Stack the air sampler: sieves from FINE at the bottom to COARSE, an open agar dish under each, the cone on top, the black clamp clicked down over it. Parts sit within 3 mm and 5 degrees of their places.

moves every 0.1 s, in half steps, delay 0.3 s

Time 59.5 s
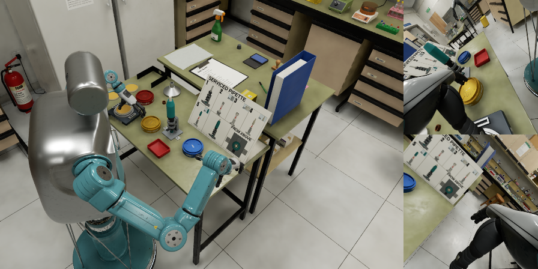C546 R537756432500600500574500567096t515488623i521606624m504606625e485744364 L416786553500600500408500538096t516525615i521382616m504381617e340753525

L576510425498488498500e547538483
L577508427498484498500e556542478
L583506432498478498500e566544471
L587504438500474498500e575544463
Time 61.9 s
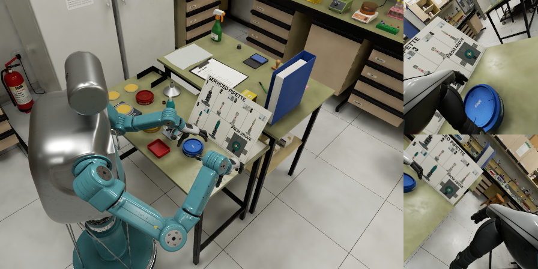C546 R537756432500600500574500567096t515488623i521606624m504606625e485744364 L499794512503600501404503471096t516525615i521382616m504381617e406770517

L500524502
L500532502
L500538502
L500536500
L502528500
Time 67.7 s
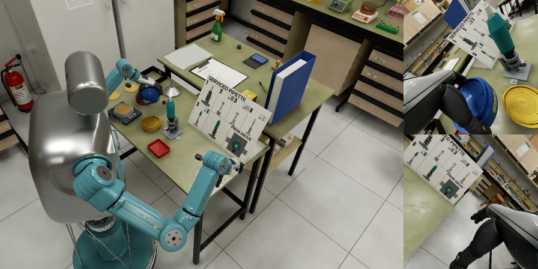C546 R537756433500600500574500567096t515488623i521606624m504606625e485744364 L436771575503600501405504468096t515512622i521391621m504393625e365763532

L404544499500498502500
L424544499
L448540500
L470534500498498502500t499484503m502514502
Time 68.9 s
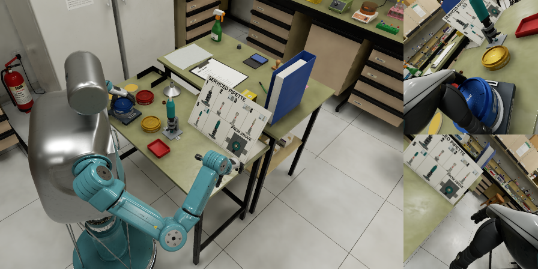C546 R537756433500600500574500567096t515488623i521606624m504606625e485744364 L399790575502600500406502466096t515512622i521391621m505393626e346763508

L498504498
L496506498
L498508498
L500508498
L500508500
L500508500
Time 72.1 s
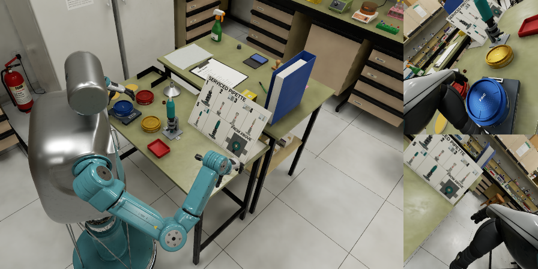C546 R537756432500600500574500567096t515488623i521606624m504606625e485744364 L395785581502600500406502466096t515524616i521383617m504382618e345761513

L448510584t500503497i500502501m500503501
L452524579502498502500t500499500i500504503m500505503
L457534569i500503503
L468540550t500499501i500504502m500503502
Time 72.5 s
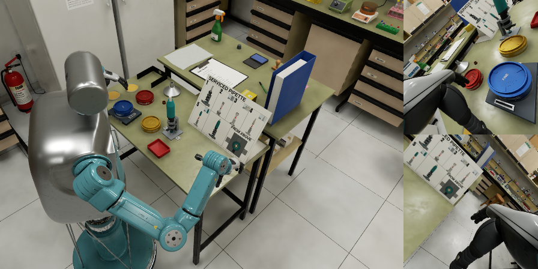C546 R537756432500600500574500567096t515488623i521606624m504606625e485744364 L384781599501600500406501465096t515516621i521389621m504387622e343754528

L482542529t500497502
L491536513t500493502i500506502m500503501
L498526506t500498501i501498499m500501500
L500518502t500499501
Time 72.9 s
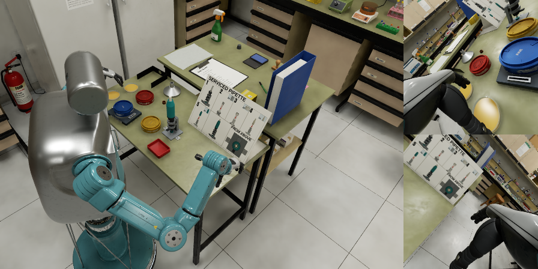C546 R537756433500600500574500567096t515488623i521606624m504606625e485744364 L374787613501600500407501464096t515516621i521392623m504392625e346748538

L500514500500500502500t500502500
Lm500499500
hold
hold
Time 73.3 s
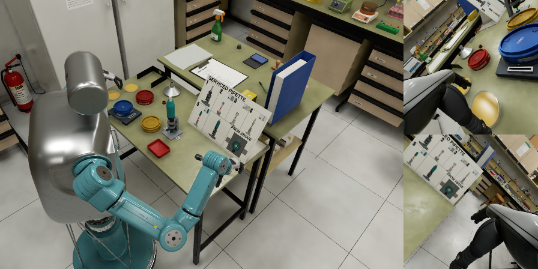C546 R537756432500600500574500567096t515488623i521606624m504606625e485744364 L373794615501600500407501464096t515513622i521398625m504394625e347748539

L498508500
L498518500
L500530500
L500538500
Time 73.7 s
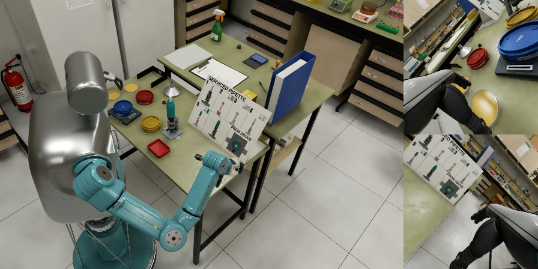C546 R537756432500600500574500567096t515488623i521606624m504606625e485744364 L373794615500600500407500464096t515513623i521398625m504393625e348748539

L500534500
L500522500
L500512500
L500504500
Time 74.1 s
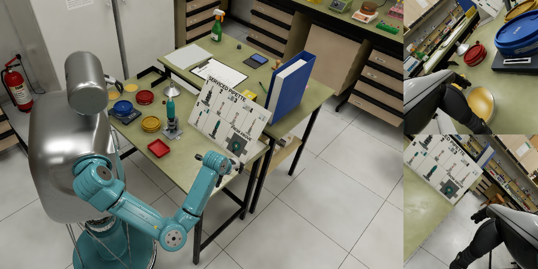C546 R537756432500600500574500567096t515488623i521606624m504606625e485744364 L373801615500600500407500464096t515514623i521398625m504393625e349750539

hold
Lt500496501i500501500m500504500
Lt500494502i500503500m500506500
Lt500496501i500502500
Lt500495501i500499499m500506500
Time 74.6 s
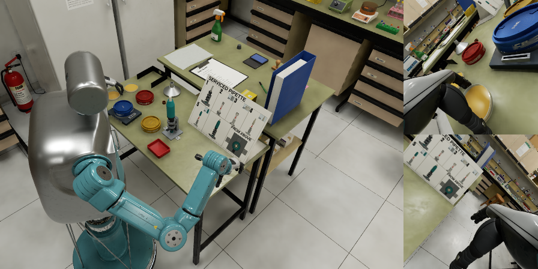C546 R537756432500600500574500567096t515488623i521606624m504606625e485744364 L373804615500600500407500464096t515514623i521398625m504393625e350750540

Lt500494500i500497498m500506500
Lt500494500i500496498m500505500
Lt500501500i500492498m500505500
Lm500505500
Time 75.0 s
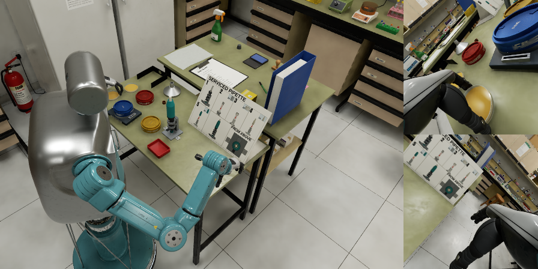C546 R537756432500600500574500567096t515488623i521606624m504606625e485744364 L373803615500600500407500464091t515508624i521405627m504399625e350750540

Lm500505500
Lm500505500
Lt500496501i500501500m500501500
Lt500490502i500504501m500501500
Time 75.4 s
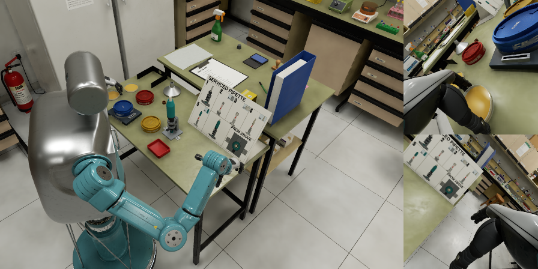C546 R537756432500600500574500567096t515488623i521606624m504606625e485744364 L373803615500600500407500464090t515507624i521399626m504406625e350750540

Lt500485502i500507502m500502500
Lt500486502i500506502m500505500
Li500505501m500508500
Li500504501m501510500
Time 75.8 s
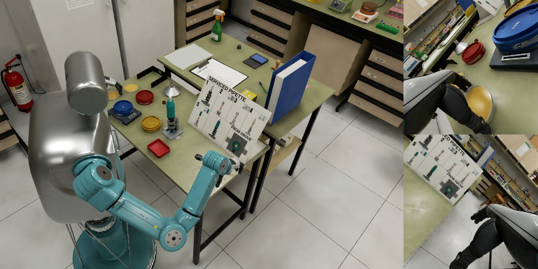C546 R537756432500600500574500567096t515488623i521606624m504606625e485744364 L373803615500600500407500464088t515506625i521399626m504407625e350750540

hold
hold
L500490498
L502476496
L507454490500498500500
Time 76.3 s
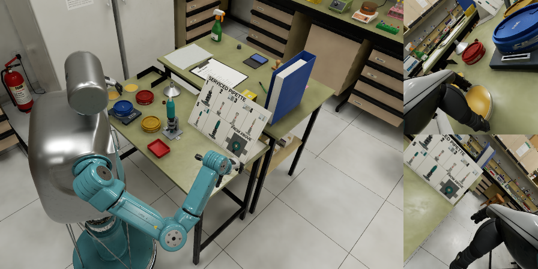C546 R537756432500600500574500567096t515488623i521606624m504606625e485744364 L373803615500600500407500464083t516502625i521403627m504406625e350750540

L511436481
L525426462500498500500
L536424444500496500500
L543430431
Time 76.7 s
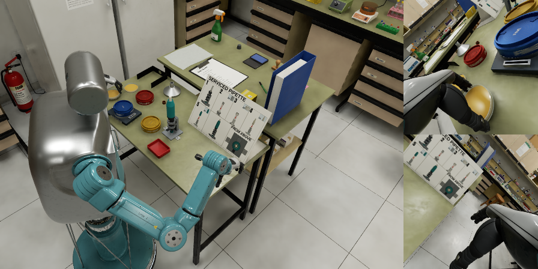C546 R537756433500600500574500567096t515488623i521606624m504606625e485744364 L374798614500600500407500464083t516503625i521404627m504406625e348750538

L547438425498498498500e493520461
L552452420
L554468414498498498500
L552486412498496500500
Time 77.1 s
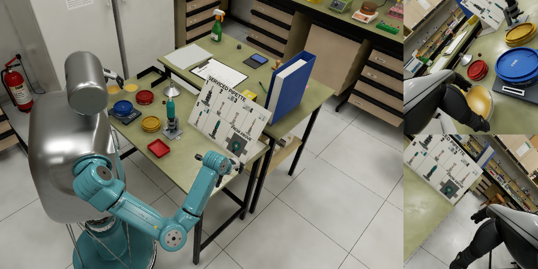C546 R537756432500600500574500567096t515488623i521606624m504606625e485744364 L381782603499600501408500462083t516503625i521404627m504406625e343752530

L550502417498496500500
L541520435t498489501i500502500
L527532456498498498500
L514532477
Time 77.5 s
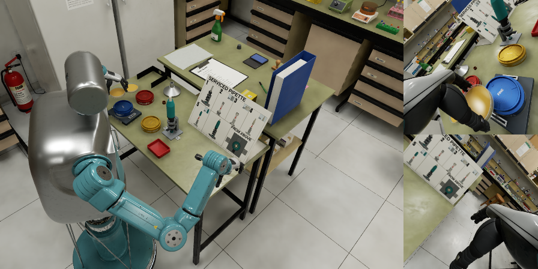C546 R537756432500600500574500567096t515488623i521606624m504606625e485744364 L392775585499600501409500459083t516503625i521404627m504406625e343757520

L507526490
L502520498
L500514500t501487502i500499500m500507500
L500506500
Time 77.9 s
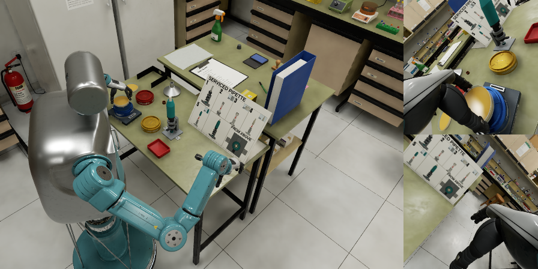C546 R537756432500600500574500567096t515488623i521606624m504606625e485744364 L398780575500600500409500458083t514504625i521405627m504407625e344761511

hold
L500500500
hold
Lt500490501i499502500m500509499
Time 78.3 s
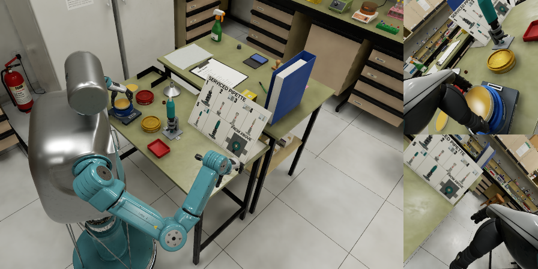C546 R537756432500600500574500567096t515488623i521606624m504606625e485744364 L399783575500600500409500458083t515503625i521404627m504406626e344762510

L500504500
L502508502
L502510502
L502510500
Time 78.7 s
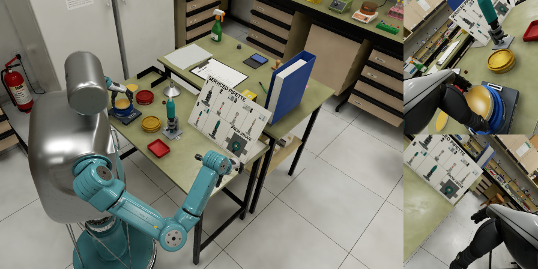C546 R537756432500600500574500567096t515488623i521606624m504606625e485744364 L399783575500600500409500458083t515503625i521404627m504406625e345762509

L500510500
L500510500e508506495
L500510500
L500508500
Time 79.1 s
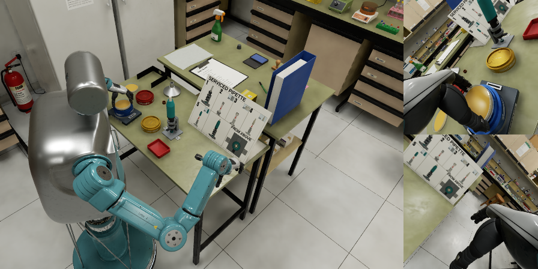C546 R537756432500600500574500567096t515488623i521606624m504606625e485744364 L399786575500600500409500458083t515503625i521404627m504406625e345762509

L500506500
hold
hold
Lt499495501i500501500m500504500
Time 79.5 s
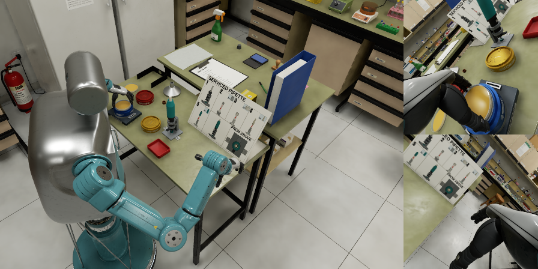C546 R537756432500600500574500567096t515488623i521606624m504606625e485744364 L399787575500600500409500458083t515503625i521404627m504406625e346763508

L498502500t500499500i500499500m500500501
Lt500501500m500499500
Lt500501500i500498500m500498500
Lt500502500i500498500m500498500
Lt500502500i500498500m500497500
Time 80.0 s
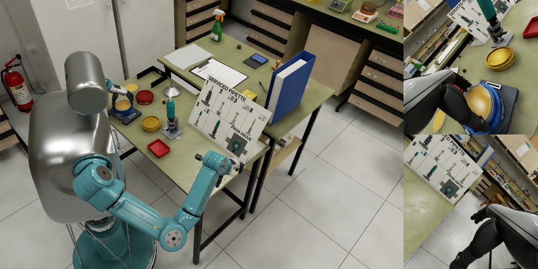C546 R537756432500600500574500567096t515488623i521606624m504606625e485744364 L399787575500600500409500458084t515504625i521403627m503405625e346763508

Lt500509497i500491496m500487498
Lt500515493i500484492m501479494
Lt500516492i500480489m501480492
Lt497512494i500487493m500489494
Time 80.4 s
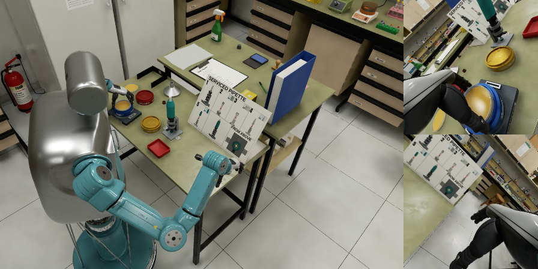C546 R537756432500600500574500567096t515488623i521606624m504606625e485744364 L399787575500600500409500458090t515506625i521401626m503403625e346763508

Lt499506496i500495497
L502498500t501503498m500500499
L502490500
L504478498
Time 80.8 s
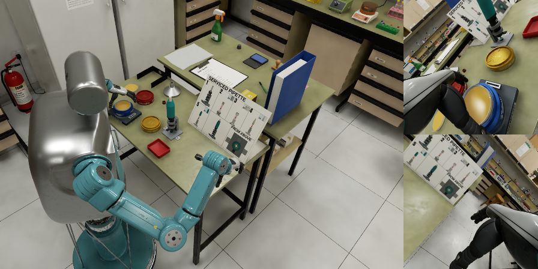C546 R537756432500600500574500567096t515488623i521606624m504606625e485744364 L399787575500600500409500458096t515523617i521381616m504381618e346763508

L514462497
L531452492
L559462486
L584478480
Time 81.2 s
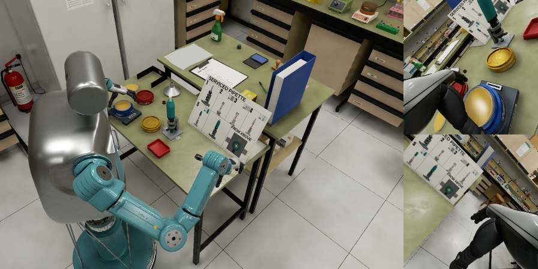C546 R537756432500600500574500567096t515488623i521606624m504606625e485744364 L399785575500600500409500458096t515525615i521381616m504381617e346763509

L596494475
L596506469
L588518454500496498500e548526495
L576526441500492498500e544530469
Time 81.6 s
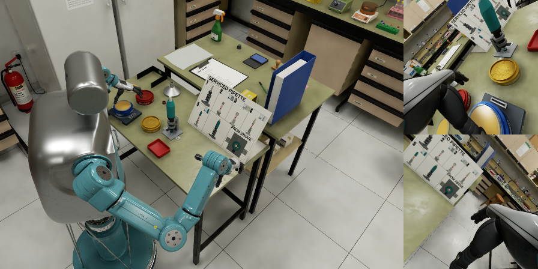C546 R537756432500600500574500567096t515488623i521606624m504606625e485744364 L411777572500600500409500458096t515525615i521381616m504381617e350763516

L565534436502488496500
L552536442502484494500e512518445
L533540456502488496500e491506463
L518540473e484500475
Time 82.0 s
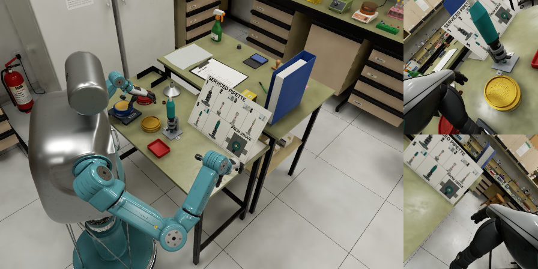C546 R537756433500600500574500567096t515488623i521606624m504606625e485744364 L430781563500600500411500455096t515525615i521381616m504381617e359768516

L509534487500498498500e485498485
L504526494e484494495
L500518498e484492505
L500512500e485492507
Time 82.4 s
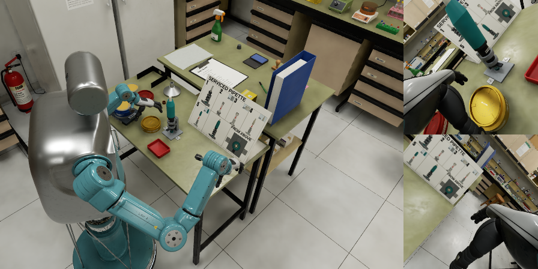C546 R537756432500600500574500567096t515488623i521606624m504606625e485744364 L439789553502600502415503448096t515525615i521381616m504381617e360770507

Le492496505
L500502500
hold
hold
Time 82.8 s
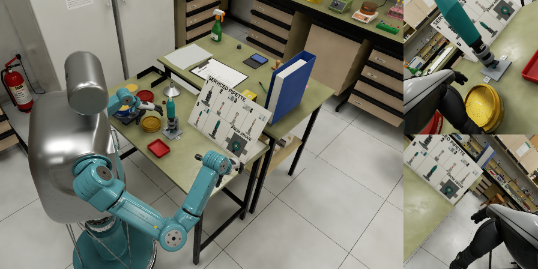C546 R537756432500600500574500567096t515488623i521606624m504606625e485744364 L439793552503600502415503447096t515525615i521381616m504381617e357769507

L500504500
L500512502
L502524502
L502534500
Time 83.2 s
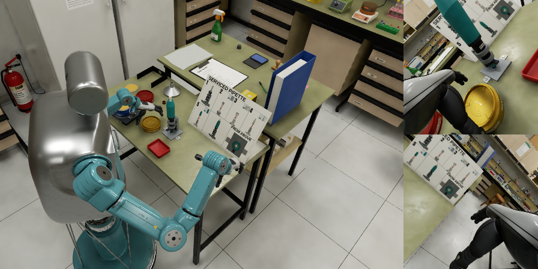C546 R537756432500600500574500567096t515488623i521606624m504606625e485744364 L439794552503600502415503447096t515525615i521381616m504381617e357769508

L500538500
L500536500
L500528500
L500518500
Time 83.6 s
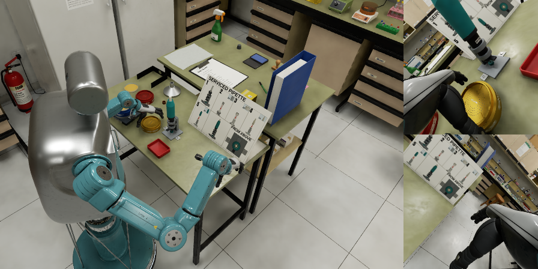C546 R537756432500600500574500567096t515488623i521606624m504606625e485744364 L439799553503600502415503447096t515525615i521381616m504381617e356769506

L500508500
hold
hold
Lt500496502i500505503m500505503
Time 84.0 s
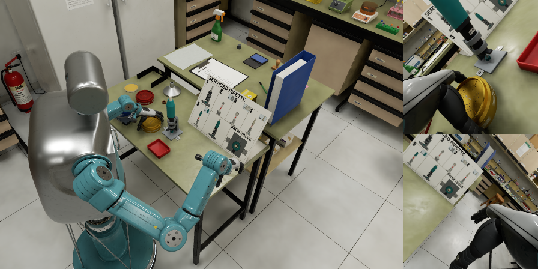C546 R537756432500600500574500567096t515488623i521606624m504606625e485744364 L439805553503600502415503447096t515525615i521381616m504381617e356769504

Lt500495503
Li501505503m500504503
Li501504503m500504503
Lt500498501i500499499m500504503
Lt500498501i500498499m500505503
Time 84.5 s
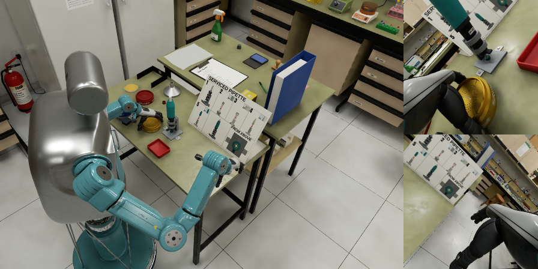C546 R537756432500600500574500567096t515488623i521606624m504606625e485744364 L439805553503600502415503447096t515522617i521385619m504385620e356769504

Lt500498502m500505503
Lt500498501m500505502
Lt500495503m500501500
Li500502501m500501500
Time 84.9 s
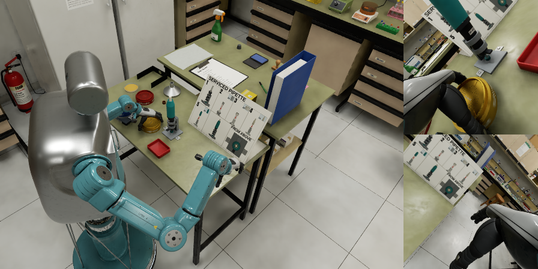C546 R537756432500600500574500567096t515488623i521606624m504606625e485744364 L439805553503600502415503447096t515519619i521385619m504389623e356769504

Lt500491503i500507503m500504501
Lt500481504i500512504m500510502
Lt500475505i499515505m500513502
Lm500513502
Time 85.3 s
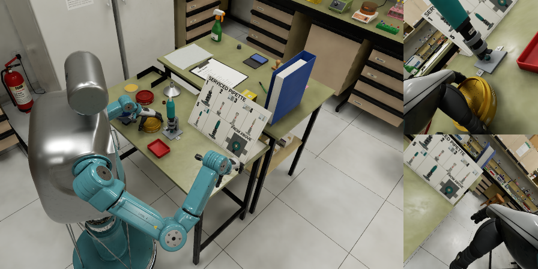C546 R537756432500600500574500567096t515488623i521606624m504606625e485744364 L439805553503600502415503447096t515518621i521385619m504390624e356769504

Lt499482503m500513501
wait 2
L498492502
L498478502
L493454508
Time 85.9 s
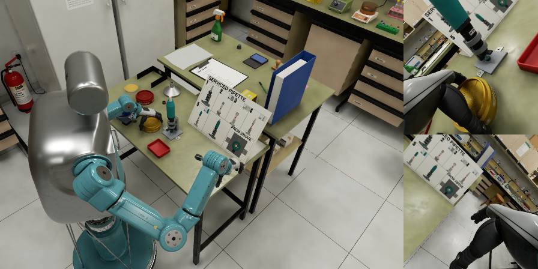C546 R537756432500600500574500567096t515488623i521606624m504606625e485744364 L440804553503600502415503447096t516511622i521390621m504392625e356769504

L485432517
L468422532
L453422545t499483503m502514502
L442426552
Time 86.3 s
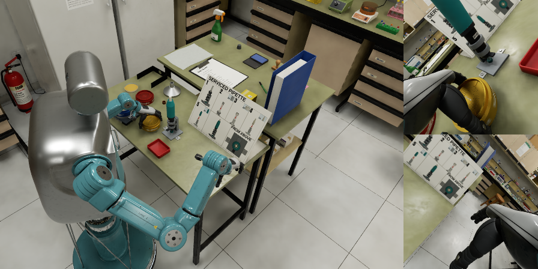C546 R537756433500600500574500567096t515488623i521606624m504606625e485744364 L439801553503600502415503447096t516511622i521390621m503392624e356769506

L434432553e469472536
L420446548
L411464542500498502500
L405482535500496502500
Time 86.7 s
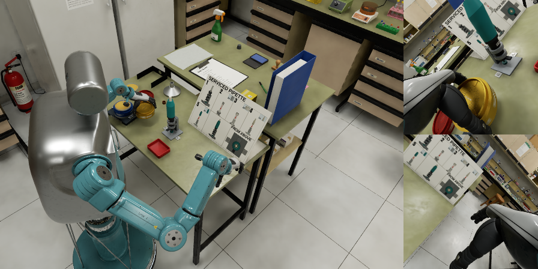C546 R537756433500600500574500567096t515488623i521606624m504606625e485744364 L429783562503600502415503447096t516511623i521389621m504391625e350764516

L408500527500494502500
L426518519
L451530513t498484502
L473532508
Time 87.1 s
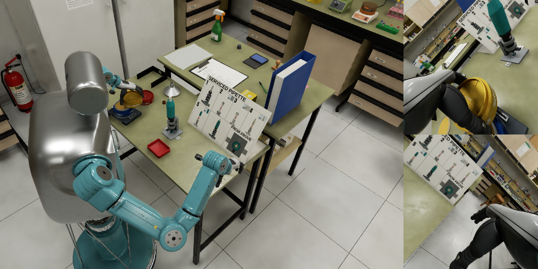C546 R537756433500600500574500567096t515488623i521606624m504606625e485744364 L411775571503600502416503447096t516511623i521389620m504390625e341758515

L488526503
L496518502m501517502
L500512500
hold
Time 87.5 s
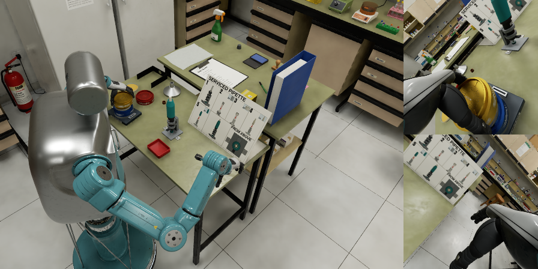C546 R537756433500600500574500567096t515488623i521606624m504606625e485744364 L399780574502600501416503445096t516510623i521389620m504390625e337756508

hold
hold
L500500498498500500500
L498504498
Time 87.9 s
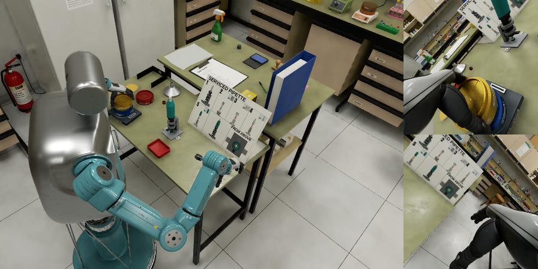C546 R537756433500600500574500567096t515488623i521606624m504606625e485744364 L398783574502600502417502445096t516510623i521388620m504390625e337757507

L498508498498500500500t497486502
L498508498
L500508498498500500500
L500508500
L500508500
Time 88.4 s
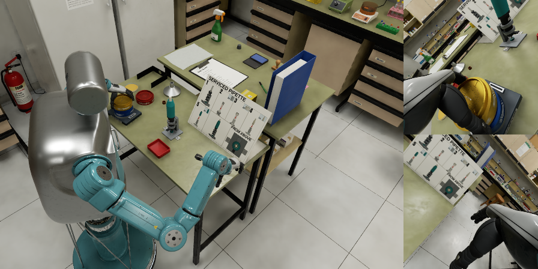C546 R537756433500600500574500567096t515488623i521606624m504606625e485744364 L398784574502600500417502445096t515510623i521388620m504390625e337757507

L500508500
L500510500
L500510500
L500508500
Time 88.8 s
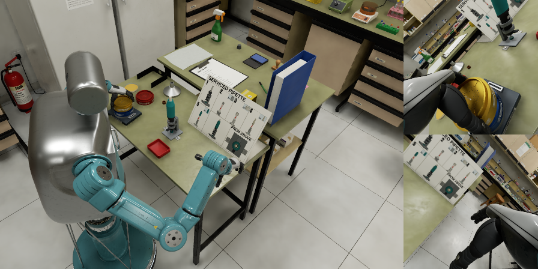C546 R537756433500600500574500567096t515488623i521606624m504606625e485744364 L398787574502600499417501445096t515510623i521388620m504390625e337757506

L500506500
hold
hold
Lt499493501i500506502m501509501
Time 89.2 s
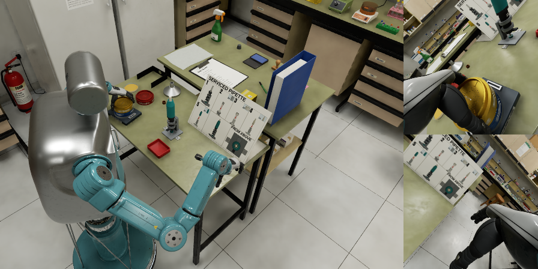C546 R537756433500600500574500567096t515488623i521606624m504606625e485744364 L398789574502600499416501445096t515510623i521388620m504390625e338758506

Lt501500500i500500501m500501500
Lt500501500i500499500m500499500
Lt500502500i500500499m500499499
Lt500502500i500500499m500498499
Lt500501500i500498498m500498498
Lt500507497i500490493m500493495
Lt501513492i499487490m500492493
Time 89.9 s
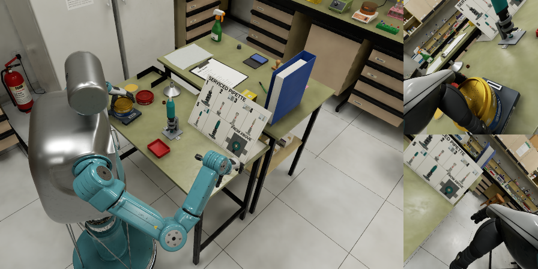C546 R537756432500600500574500567096t515488623i521606624m504606625e485744364 L398789574502600499417501445096t515514622i522386619m504388624e338758505

Lt500512491i499491493m500495496
Lt500505496i500498498m500500499
L500498500t500499500i500502502
L500490502i500504503e504504502
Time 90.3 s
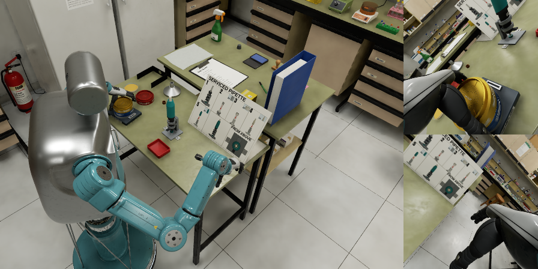C546 R537756432500600500574500567096t515488623i521606624m504606625e485744364 L398789574502600499416501445096t515524617i521375611m504381618e338758505

L500478504i500504503
L501462520500496500500i500504503
L501452540500492500500i500504504
L501458566500486500500i500504503
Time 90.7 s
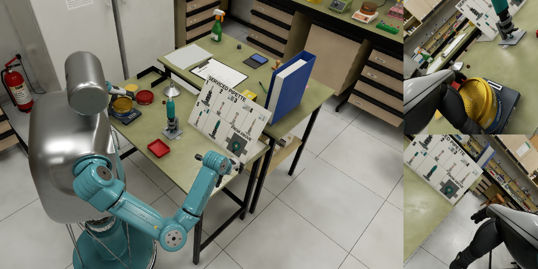C546 R537756432500600500574500567096t515488623i521606624m504606625e485744364 L398787574502600499417501445096t515525616i521377612m504381618e338758506

L502472590500478500500i500501501m500503502
L501484602500478502500t500494504i500505504m500509506
L501492604500480502500t500489506i500510506m500510506
L501500604502480500500t500495503i500503501m500501500
